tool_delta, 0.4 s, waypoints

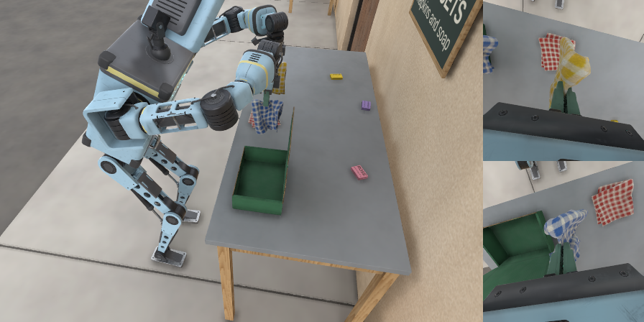R 94 725 1034, 0 100 1, 20 -1 98, 3. L 138 724 1278, 0 100 0, 19 0 98, 3. Base. Camera 973, 0 71 70, 100 0 0

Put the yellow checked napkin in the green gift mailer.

R500501501500500500501 L499500500500500500499 B500450499
